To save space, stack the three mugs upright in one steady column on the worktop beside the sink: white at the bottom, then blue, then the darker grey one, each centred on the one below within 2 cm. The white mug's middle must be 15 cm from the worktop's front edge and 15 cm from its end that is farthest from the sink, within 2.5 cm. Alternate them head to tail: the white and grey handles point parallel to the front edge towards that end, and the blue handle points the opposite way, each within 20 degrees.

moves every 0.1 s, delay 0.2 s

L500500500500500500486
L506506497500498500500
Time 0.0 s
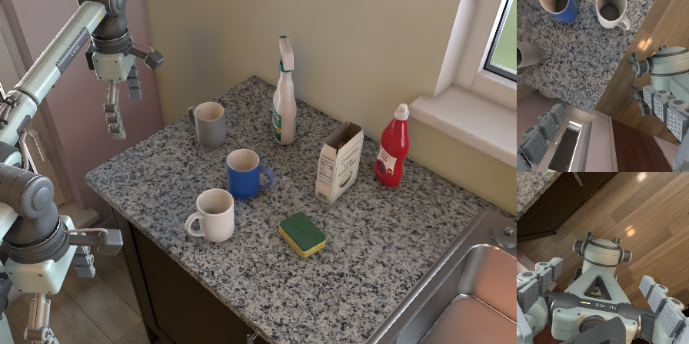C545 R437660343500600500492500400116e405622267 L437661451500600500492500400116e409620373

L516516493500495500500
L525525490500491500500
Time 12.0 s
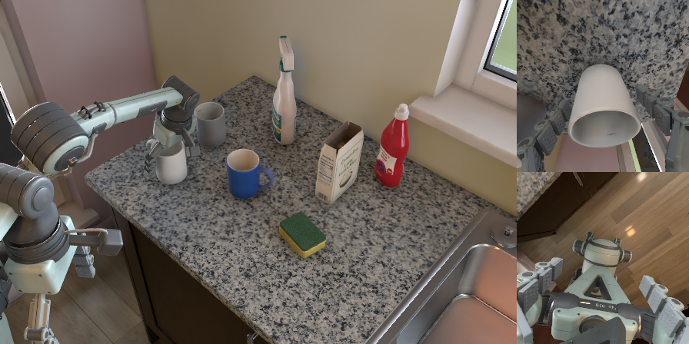C545 R437660343500600500492500400116e405622267 L448714478477595521433500426101e425626394

L502485498
L505470496
L513462494500500499500e492495494
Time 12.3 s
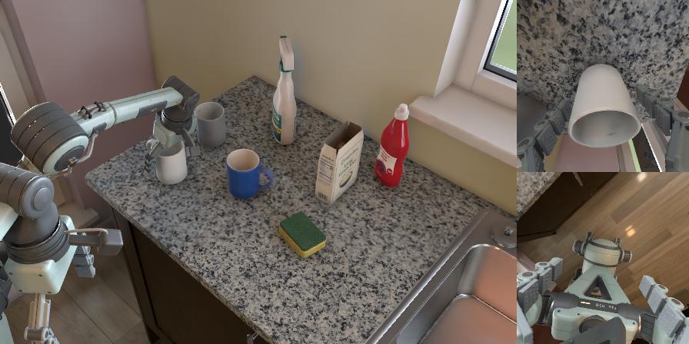C545 R437660343500600500492500400116e405622267 L448714478477595521433500426101e425626394

L522462492499498497500e494497499
L532471490496495494500e500500506
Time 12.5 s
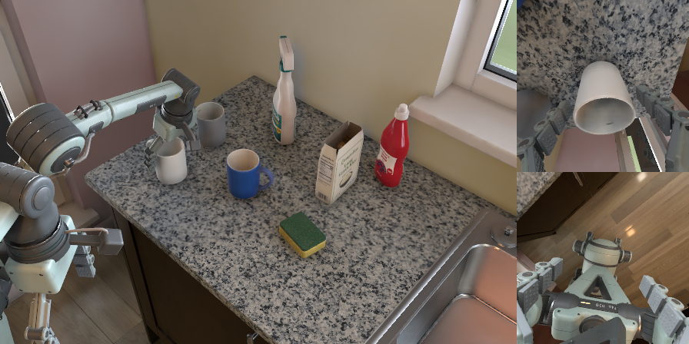C545 R437660343500600500492500400116e405622267 L449708477477595522433500426101e424625392

L541483489494494492500e506504512
L546493490494493491500e511507516
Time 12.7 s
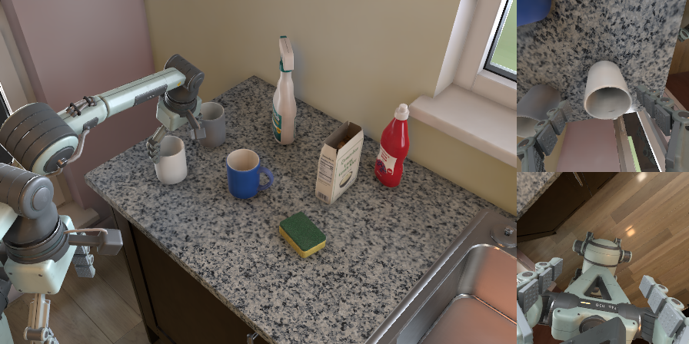C545 R437660343500600500492500400116e405622267 L453699475479595521433501425101e422624391

L548499490493492491500e513509517
L549502489493493491500e515511518
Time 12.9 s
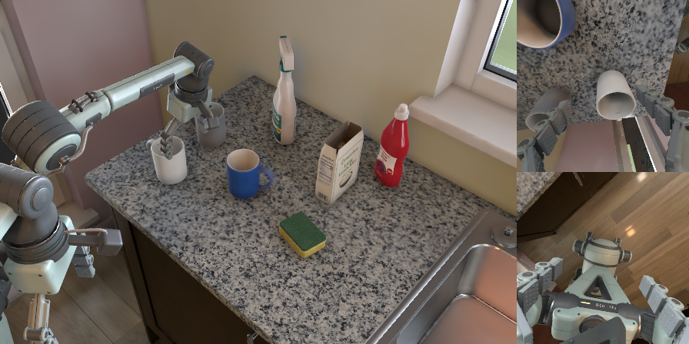C545 R437660343500600500492500400116e405622267 L462695472484597516437502422101e423625394

L548505489493493491500e515512517
L541507491494494493500e514512515
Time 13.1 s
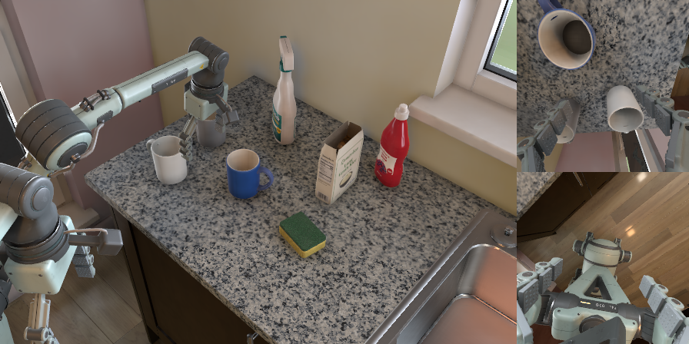C545 R437660343500600500492500400116e405622267 L473694470489599510442502418101e426627398

L532507493496496495500e512510511
L518505496498498497500
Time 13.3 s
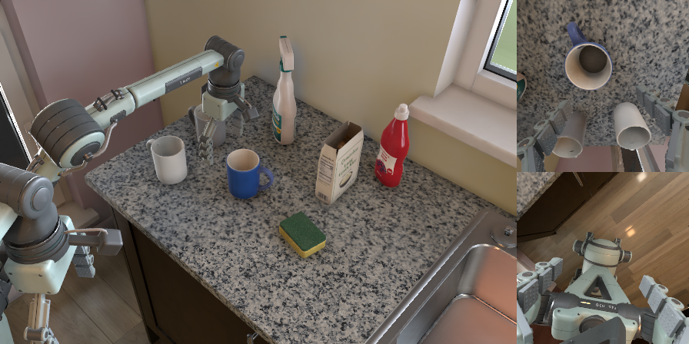C545 R437660343500600500492500400116e405622267 L484695468495600504447501415101e430630401

hold
hold
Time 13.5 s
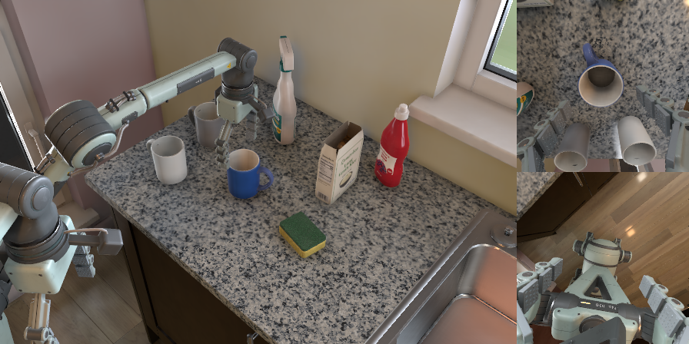C545 R437660343500600500492500400116e405622267 L491696466499600501450500414101e433632404

L500500500500500499500
L501502500
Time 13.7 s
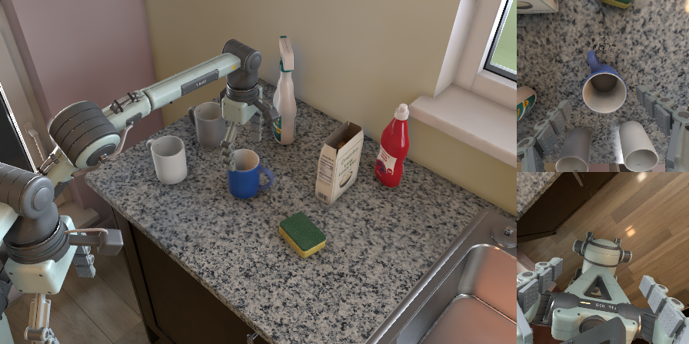C545 R437660343500600500492500400116e405622267 L493697466499600501450500413101e433633404

L500510499
L499520498
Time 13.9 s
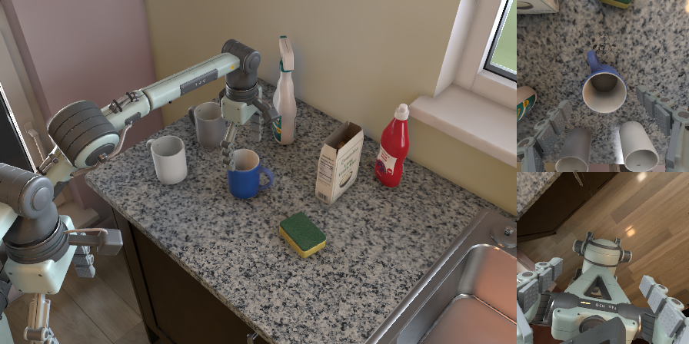C545 R437660343500600500492500400116e405622267 L493697466500600501450500413101e433632404

L500529498
L500533499499500500500e504504500
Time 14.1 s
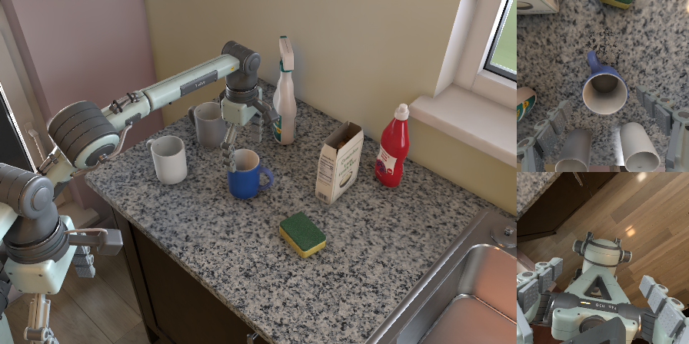C545 R437660343500600500492500400116e405622267 L493698466500600501450501413101e434633404

L500528499
L499520500500500499460
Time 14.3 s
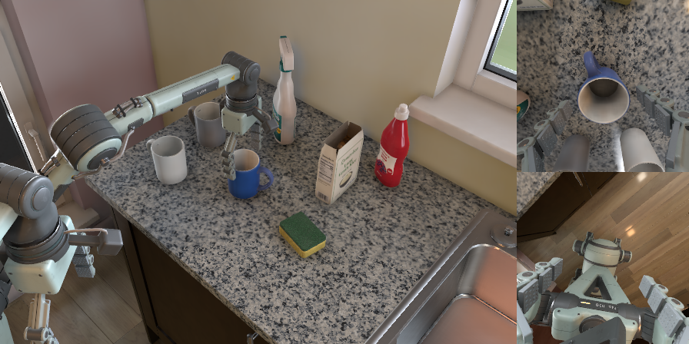C545 R437660343500600500492500400116e405622267 L493705465500600501450501413101e435634403

L500512500500500499460
L500505500500500500460
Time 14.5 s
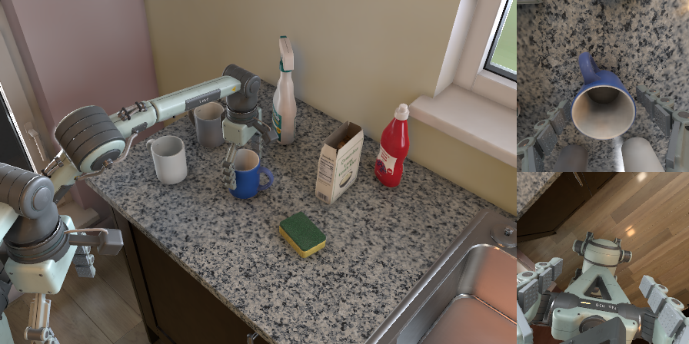C545 R437660343500600500492500400116e405622267 L493712465500600500450500413101e436635403

hold
L500500500500500500460
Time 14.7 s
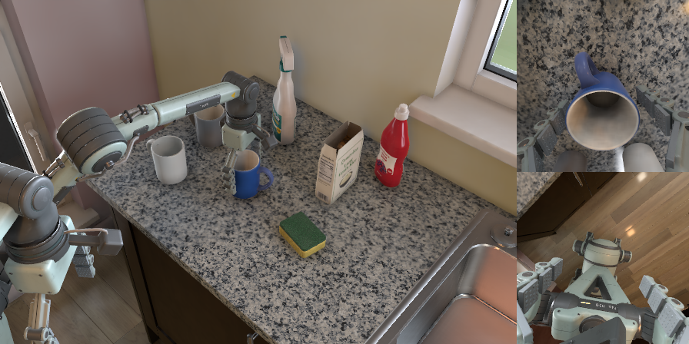C545 R437660342500600500492500400116e405622267 L493714465501600500450500413100e436635403

L500500500500500500460
L500500500500500500490
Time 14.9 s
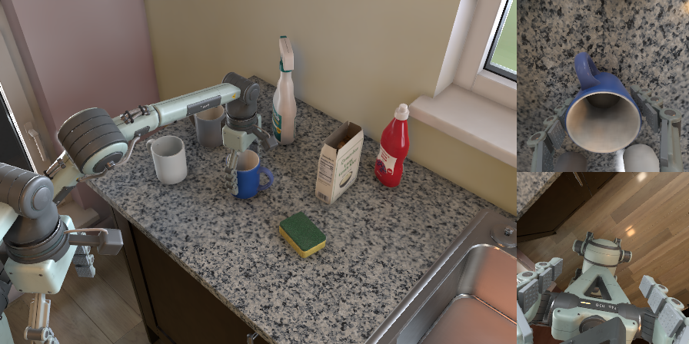C545 R437660343500600500492500400116e405622267 L493715465501600500450500413080e436635403

L500500500500500500490
L500500500500500500490
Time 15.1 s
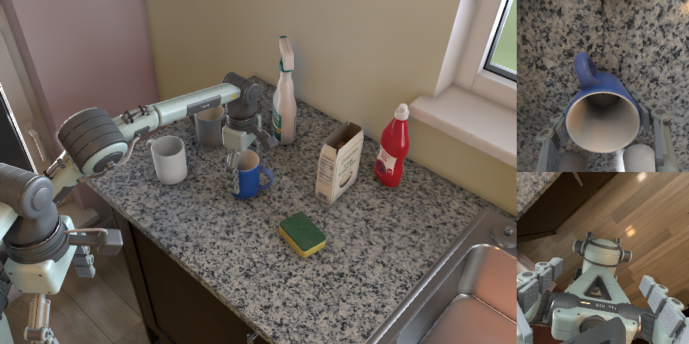C545 R437660343500600500492500400116e405622267 L493715465501600500450500413074e437635403

hold
hold
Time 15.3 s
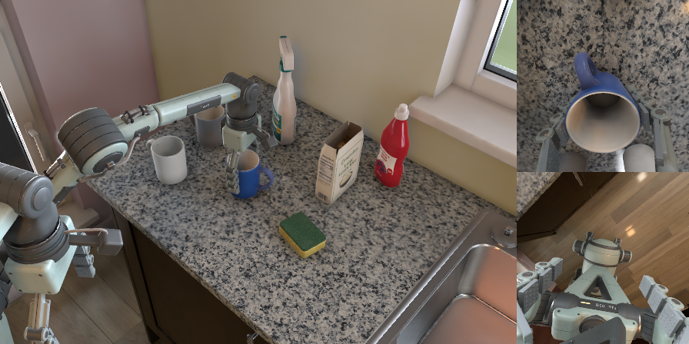C545 R437660343500600500492500400116e405622267 L493715465501600500450500413074e436635403

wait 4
L500488500
L500477500
L500471500
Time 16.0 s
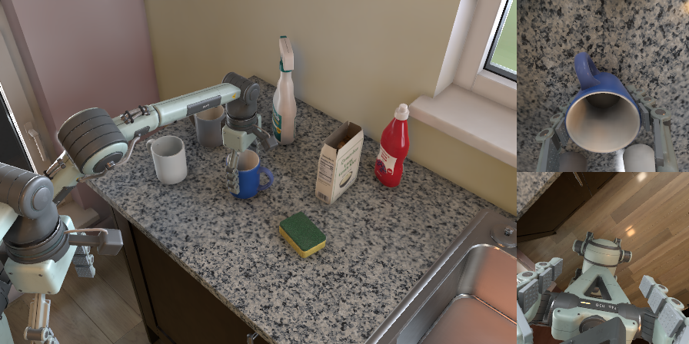C545 R437660343500600500492500400116e405622267 L493715465501600500450500413074e436635403

L499473500e493494502
L500483500
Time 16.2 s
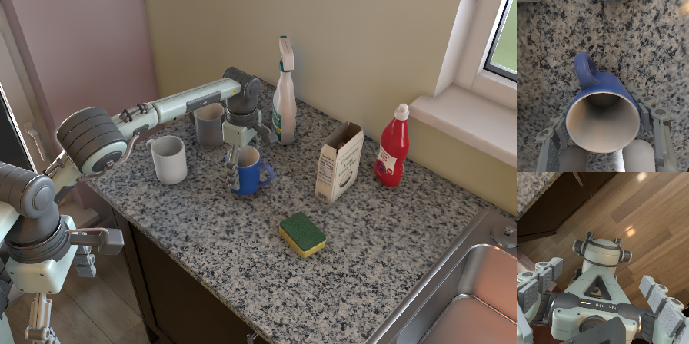C545 R438660343500600500492500400116e405622267 L493710465501600500450500413074e436634403

hold
hold
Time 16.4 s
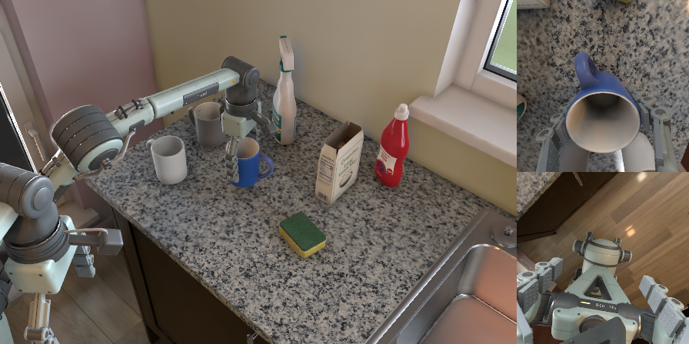C545 R437660343500600500492500400116e405622267 L492704465500600500450500413074e434633403

hold
L498484500500503500500
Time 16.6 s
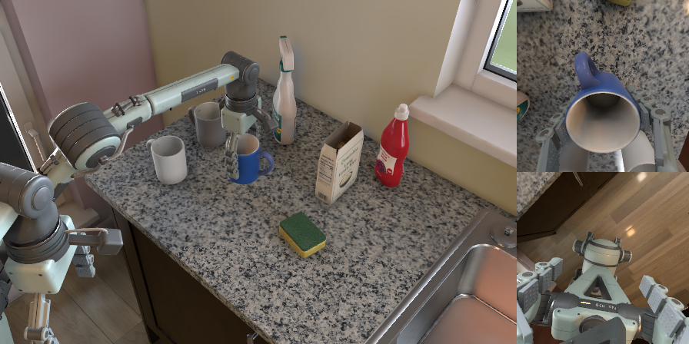C545 R437660343500600500492500400116e405622267 L493703465501600500450500413074e434633403

L494469501500506500500
L484463504500509499500e489491498
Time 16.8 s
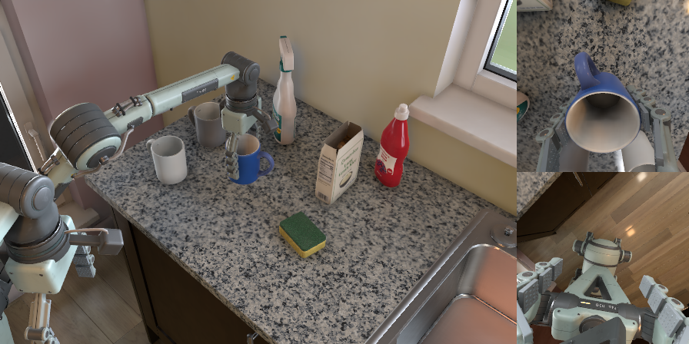C545 R437660343500600500492500400116e405622267 L493703465501600500450500413074e434633404

L473465507500512499500
L465471510500513500500
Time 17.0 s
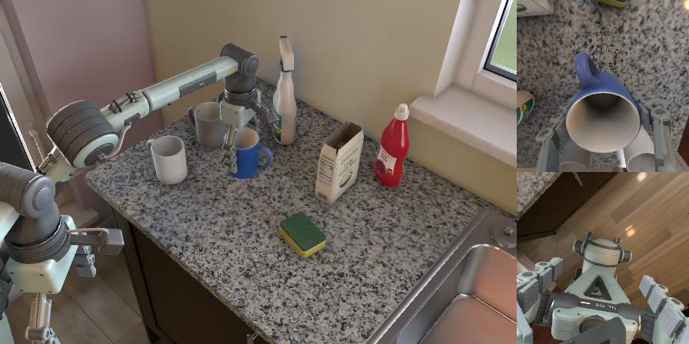C545 R438660343500600500492500400116e405622267 L491697465500600500446500416074e432632404

L459478511500513500500e478485497
L455484512500512500500e480487494
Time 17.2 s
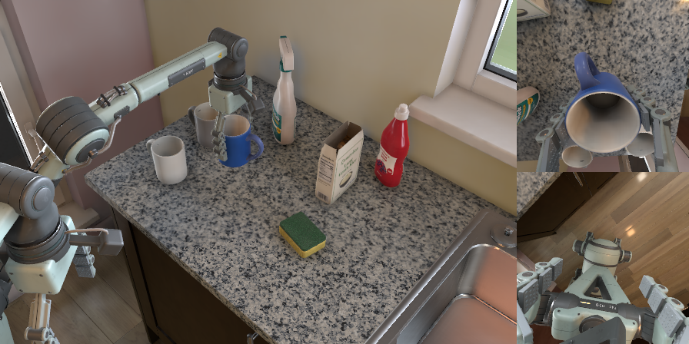C545 R438660343500600500492500400116e405622267 L486689467501600500439500421074e428629403

L455486512500512500500e482489494
L455489512500513501500e485492494
